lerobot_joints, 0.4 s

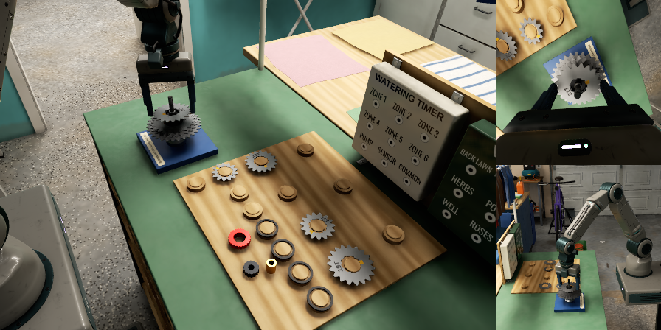R joints -27 26 9 105 -10 55 -25, 460 246 970, -3 -11 -99, -91 41 -2, 83. Torso joints 516. Base. Camera 230 -464 1461, 39 63 -67, 86 -51 1
{"j1.pos": -26.8, "j2.pos": 26.2, "j3.pos": 8.6, "j4.pos": 104.9, "j5.pos": -9.9, "j6.pos": 54.9, "j7.pos": -25.1, "grip.pos": 76, "t1.pos": 516.4, "forward.pos": 0.0, "left.pos": 0.0, "turn_left.pos": 0.0}

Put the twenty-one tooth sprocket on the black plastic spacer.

{"j1.pos": -25.5, "j2.pos": 25.5, "j3.pos": 9.2, "j4.pos": 106.4, "j5.pos": -8.7, "j6.pos": 52.7, "j7.pos": -26.6, "grip.pos": 67, "t1.pos": 516.4, "forward.pos": 0.0, "left.pos": 0.0, "turn_left.pos": 0.0}
